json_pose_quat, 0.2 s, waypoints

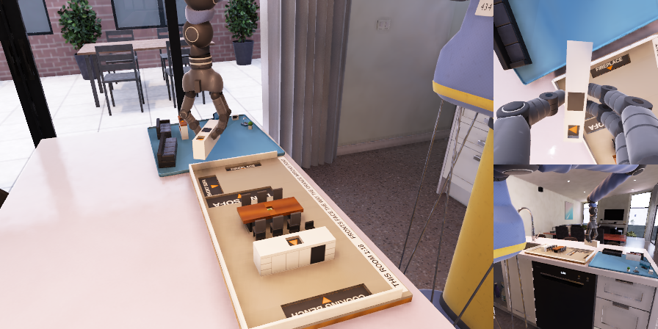R 833 -274 151, 0 -1 -100, -88 47 0, 27, tips 0 -25 176, 15 24 177, -15 24 178. Base. Camera 991 678 515, -25 -86 -45, -96 29 -3
{"arm": {"position": [0.833, -0.274, 0.151], "rotation": [0.004, 0.517, -0.856, 0.003], "gripper": 0.027, "thumb": [0.000, -0.025, 0.176], "index": [0.015, 0.024, 0.177], "middle": [-0.015, 0.024, 0.178]}, "base": [0.000, 0.000, 0.000]}

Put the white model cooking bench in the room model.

{"arm": {"position": [0.823, -0.218, 0.151], "rotation": [0.004, 0.471, -0.882, 0.002], "gripper": 0.012, "thumb": [0.000, -0.007, 0.169], "index": [0.015, 0.010, 0.173], "middle": [-0.015, 0.009, 0.173]}}
